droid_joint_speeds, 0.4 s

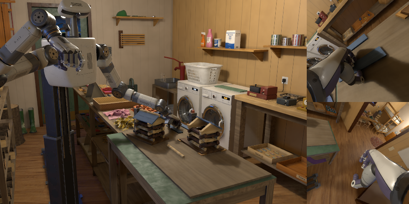R joints 15 77 27 118 81 -99 23, 420 -441 551, 0 0 -100, 100 0 0, 28, tips 16 17 107, 16 77 108, 6 44 74, -10 40 66, -21 39 59. L joints 1 34 0 69 4 -48 55, 466 559 8, 0 1 -100, -63 -78 0, 19, tips 16 -22 106, 17 -69 107, 6 -44 71, -10 -40 63, -21 -39 57. Torso joints 928. Base. Camera 1161 -1271 685, -42 88 -23, 90 43 0

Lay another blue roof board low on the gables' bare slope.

[0.00, -0.01, 0.01, 0.00, -0.01, -0.01, -0.01, 0.71, 0.000, 0.000, 0.000, 0.000, 0.000, 0.000, 0.000, 0.000, 0.000, 0.000, 0.000, 0.000, 0.000, 0.000, 0.000, -0.15, 0.18, 0.11, 0.53, 0.19, -0.41, -0.02, 0.95, 0.002, -0.003, -0.001, 0.001, 0.004, 0.000, 0.000, 0.000, -0.010, 0.000, 0.001, -0.010, -0.001, 0.000, -0.005, 0.000, 0.000, 0.000, 0.000]
